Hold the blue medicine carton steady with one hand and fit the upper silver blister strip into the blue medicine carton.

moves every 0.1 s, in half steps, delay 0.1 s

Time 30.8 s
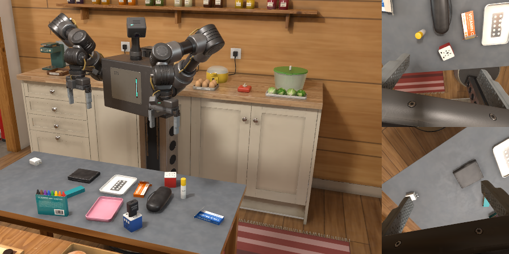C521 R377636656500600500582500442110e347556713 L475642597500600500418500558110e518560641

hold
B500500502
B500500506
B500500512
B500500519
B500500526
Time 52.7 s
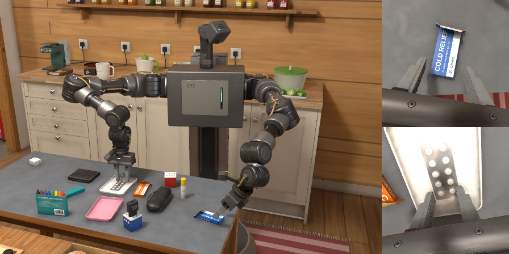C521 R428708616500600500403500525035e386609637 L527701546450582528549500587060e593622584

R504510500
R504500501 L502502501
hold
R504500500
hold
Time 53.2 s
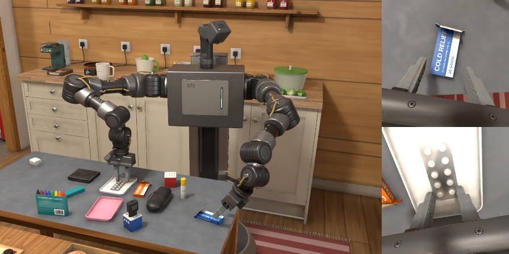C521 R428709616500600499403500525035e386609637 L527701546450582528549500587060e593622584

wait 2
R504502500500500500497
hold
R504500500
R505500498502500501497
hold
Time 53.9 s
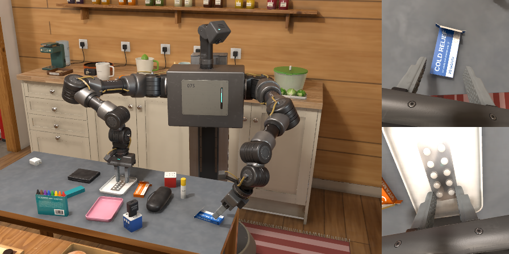C521 R428709616500600499403500525032e386609637 L527701546450582528549500587060e593622584

R505502498500500500497
hold
R504500501500500500500
hold
hold
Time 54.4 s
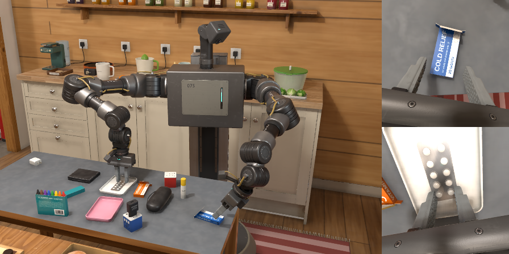C521 R428709616500600500403500525029e386609637 L527701546450582528549500587060e593622584

hold
R507488498
R510472497
R514442493
R516418491
R518394488
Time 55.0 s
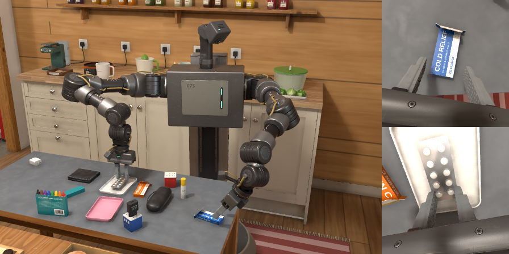C521 R428702615500600500403500525029e386603638 L527701546450582528549500587060e593622584

R520384487e481438553
R527378481500496500500e491422550
R535386477502488501500e503420542
R551410464502476501500e513440520
R561440453502466501500e520466499
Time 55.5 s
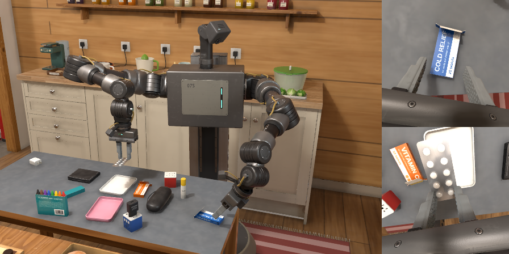C521 R434675611500600500402500520029e394582640 L527701546450582528549500587060e593622584

R568472447500458500500e522488483
R566488447500456500500
R566498448500456500500
R565500450500458500500
R567502449500456500500
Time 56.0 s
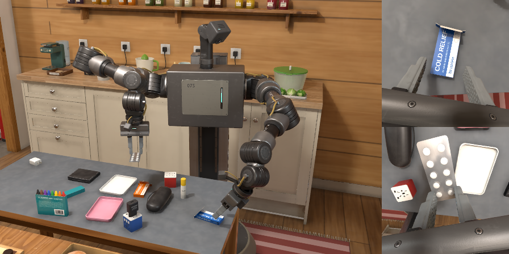C521 R449669599500600500401500487029e409578628 L527701546450582528549500587060e593622584

R566502448500456500500
R565502450500456500500
R563500450498458499500
R565502450498458499500
R565502450500458500500e521502489
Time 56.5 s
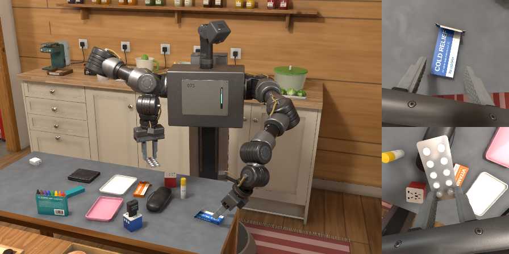C521 R464669588500600500412500453029e424578618 L527701546450582528549500587060e593622584

R566508448500456500500
R566516448500456500500
R563538450498458499500e516536476
R560564453498462499500e514552471
R550592460500468500500
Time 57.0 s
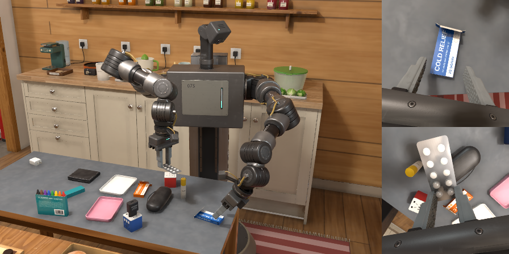C521 R477672577500600500432500427029e439580612 L527701546450582528549500587060e593622584

R541610467500476500500
R531612476500482500500
R523604479498486499500
R517578483498490499500
R513552490
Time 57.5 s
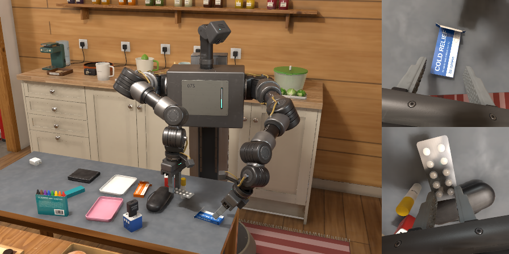C521 R487695570500600501448501415029e450597604 L527701546450582528549500587060e593622584

R509526495
R503512497
hold
R501502498499498502500
hold
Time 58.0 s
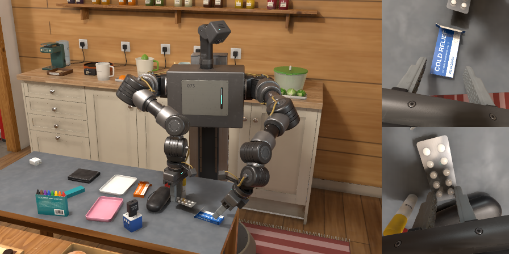C521 R488702569500600500449500414029e452602602 L527701546450582528549500587060e593622584

hold
R504512495500500500500 L503510499500500500497
R507522494 L503518499
R513534490500498500500 L503528499
R516538487 L503534499500502500497
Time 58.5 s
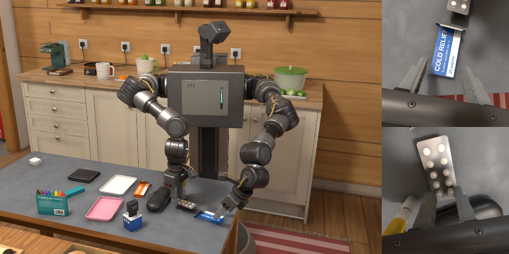C521 R489705568500600500451500413029e454605602 L527703546450582528549500587057e593624584

R520530487 L502534501
R518516488 L501526498500500500497
R514506493 L501514498
hold
hold
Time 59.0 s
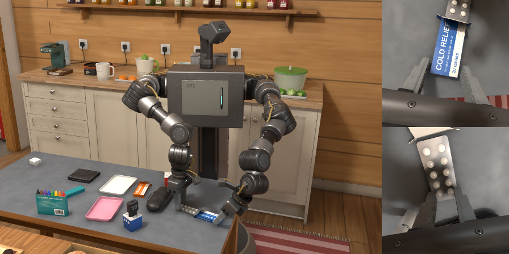C521 R492708566500600500451500413029e458608601 L527708545450582528549500587051e590627584

L502502501500500500497
hold
L503502499500500500497
hold
L502502501500500500497
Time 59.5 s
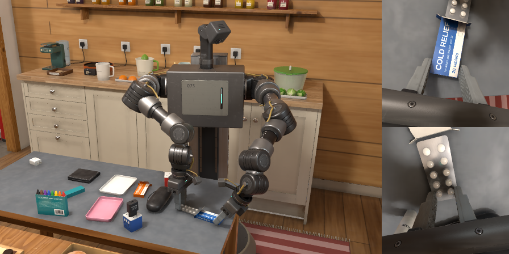C521 R492708567500600500451500413029e458608601 L527708545450582528549500587045e590627584

hold
L502502501499500502497
hold
L503504499
hold
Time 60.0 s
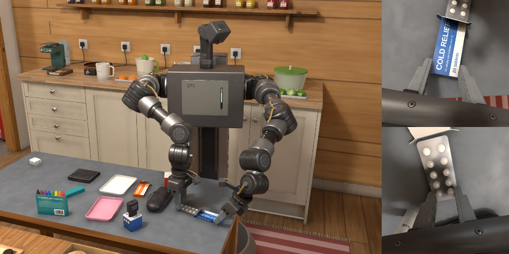C521 R492708566500600500451500413029e458608601 L527708546450582528549501587042e591627584

hold
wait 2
R500504496 L502504501
R498506495 L501504503
hold
hold
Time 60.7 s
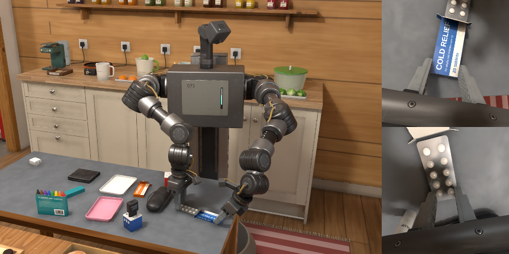C521 R491709566500600500451500413029e457609601 L527708546450582528549501587042e591627584

hold
R503502497
R506500496
R509500495
R511500494
R512502492
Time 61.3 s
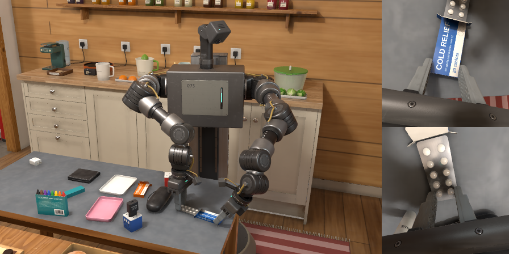C521 R492708566500600500451500413029e458609601 L527708546450582528549501587042e591627584

R512504492
R512504492
R509502493
R510502491
R510502491
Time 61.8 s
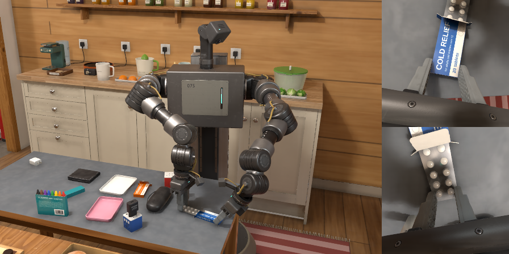C521 R495708564500600500451500413029e461609601 L527708546450582528549501587042e591627584

R512504492
R512504492
R511504494
R507502494
hold
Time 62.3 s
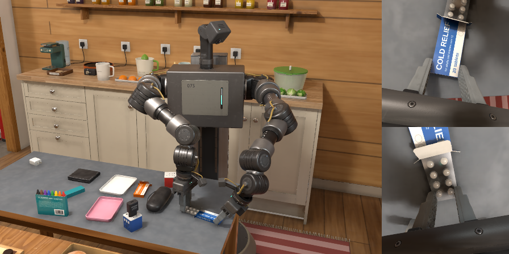C521 R497708563500600500451500413029e463610601 L527708546450582528549501587042e591627584

hold
hold
R509504493
R518504488
R528504483
R532504478
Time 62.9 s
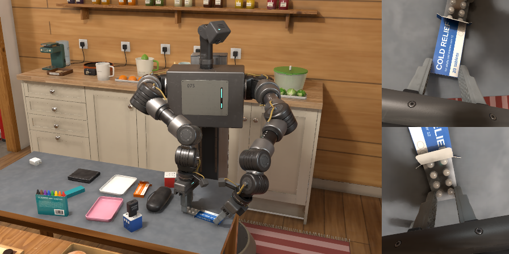C521 R499708562500600500451500413029e467611601 L527708546450582528549500587042e591627584

R535504477
R535504477
R531504480
R524506482500500500506
R516506487
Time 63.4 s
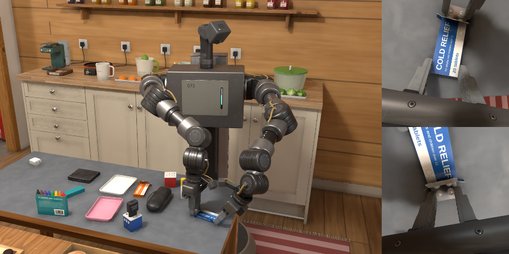C521 R506709558500600500451500413029e477614602 L527708546450582528549500587042e591627584

hold
hold
R500502496
R499498497
R494496500500500500497
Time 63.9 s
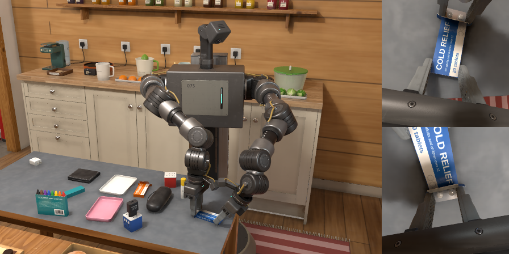C521 R507709557500600500451500413035e478614602 L527708546450582528549500587042e591627584

R485496505
R477500510
R473502515502502501497
R471506514
R479512511502500501497
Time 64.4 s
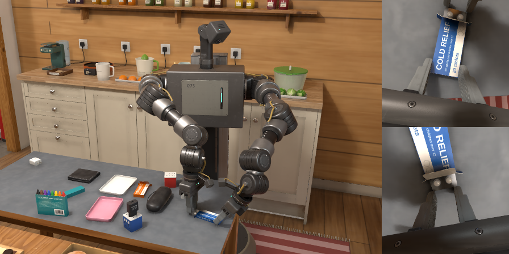C521 R501708561500600500450500413029e470611601 L527708546450582528549500587042e591627584

R487516506
R498516499499500502497
R505512493
R514508491500500500497
R518504488
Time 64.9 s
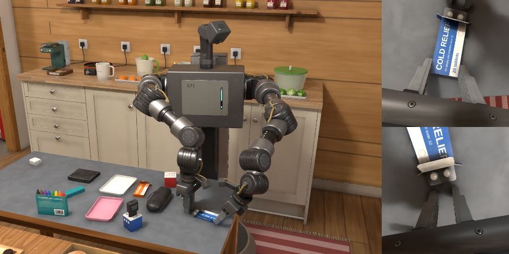C521 R501710561500600500450500413020e469612601 L527708546450582528549500587042e591627584

R521504485500500500497
R521504485
R521504485499500502497
R519504486500500500500
R519504486498500495500
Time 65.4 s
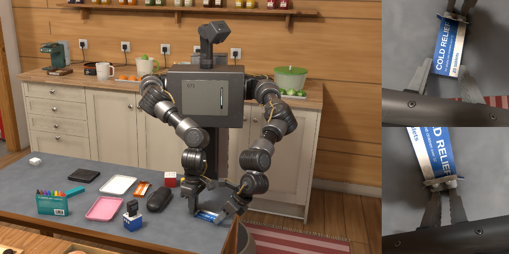C521 R505710559500600500450500413014e473614601 L527708546450582528549500587042e591627584

R516504487494500489500
R513504488493500486500
R513502490491500486500
R512502492493500486500
R512502492495500490500
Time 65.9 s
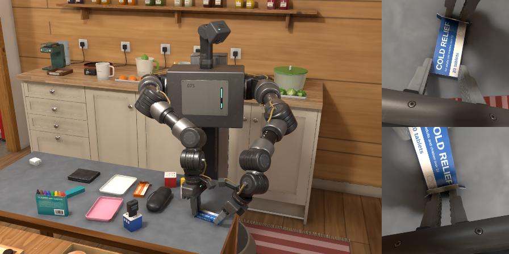C521 R508710557509599494450500413014e469614601 L527708546450582528549500587042e591627584

R509502493498500495500
hold
hold
hold
hold
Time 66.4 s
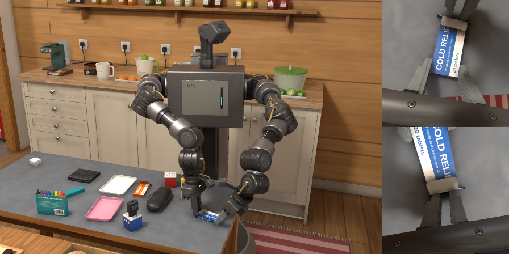C521 R508710557512599493450500413014e466614600 L528708546450582528549501587042e592627584

R496500500 L497504501500500500517
R486492507500500500522
R477466510
R476440512500500500540 L500502500
R482422508500500500540 L503490499
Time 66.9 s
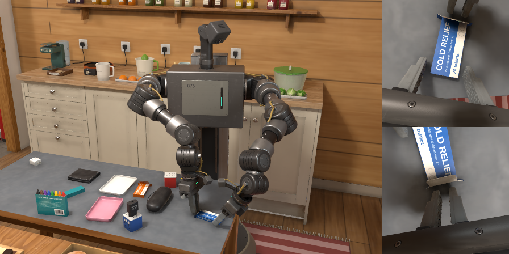C521 R505704559513599492450500413028e460609601 L527708546450582528549500587059e591627584

R493420506500500500540 L504476500
R498436499502500501528 L508450497
R501458498 L510430495500500500508
R501480498 L514414493
R501494498 L516416491502500501510
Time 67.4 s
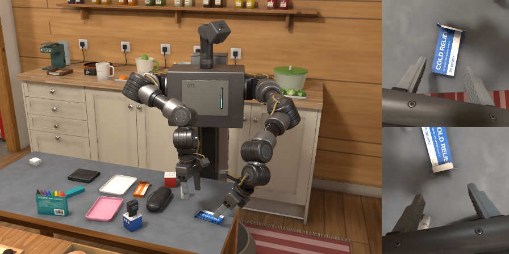C521 R503690560513599493450500413070e458599603 L528696545450582527549501587067e595619584

L514436493
L510460495
L507484498
L503494497500502500500
L503502499
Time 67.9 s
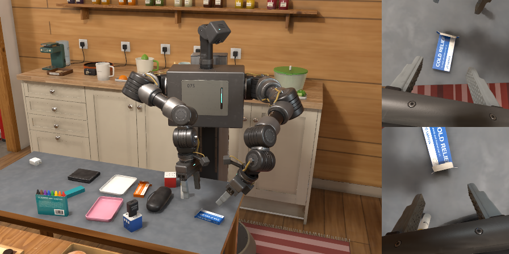C521 R503690560513599493450500413070e458599603 L530686544450582528549500587070e596612585

hold
hold
hold
hold
hold
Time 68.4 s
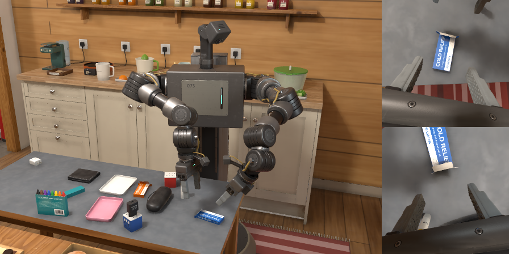C521 R503690560513599493450500413070e458599603 L530686544450582528549500587070e596612585

hold
hold
hold
